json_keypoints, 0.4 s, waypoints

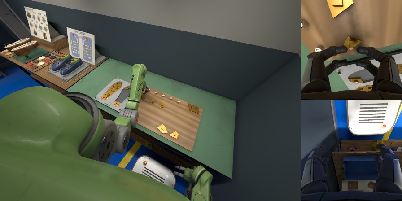R 189 -188 686, 0 0 -100, 0 100 0, 126, tips 18 -74 147, 18 74 147, -18 74 147, -18 -74 147. L 542 354 863, 1 5 -100, -94 33 0, 19, tips 18 18 131, 18 -17 131, -18 -17 131, -18 17 131. Base. Head 27 54. Camera 96 34 1532, 52 26 -81, 46 -89 0
{"right": {"points": [189.5, -187.8, 805.8, 189.3, -260.8, 685.8, 189.3, -114.7, 685.9], "thumb": [18.4, -73.9, 146.7], "index": [18.4, 73.7, 146.7], "middle": [-18.4, 73.7, 146.7], "ring": [-18.4, -73.7, 146.7]}, "left": {"points": [540.1, 347.8, 982.8, 523.1, 360.0, 863.1, 560.1, 347.2, 862.9], "thumb": [18.5, 17.7, 130.6], "index": [18.4, -17.5, 130.8], "middle": [-18.4, -17.4, 130.6], "ring": [-18.4, 17.2, 130.7]}, "base": [0.0, 0.0, 0.000], "head": [0.473, 0.951]}

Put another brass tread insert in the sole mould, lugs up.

{"right": {"points": [189.5, -187.8, 805.8, 189.4, -260.8, 685.8, 189.4, -114.7, 685.8], "index": [18.4, 73.6, 146.7], "middle": [-18.4, 73.6, 146.7], "ring": [-18.4, -73.6, 146.7]}, "left": {"points": [540.6, 347.2, 958.8, 529.2, 357.6, 838.9, 556.0, 347.9, 838.9], "thumb": [18.5, 11.7, 130.6], "index": [18.4, -12.2, 130.8], "middle": [-18.4, -12.1, 130.6], "ring": [-18.4, 12.0, 130.7]}, "base": [0.0, -0.1, 0.000]}
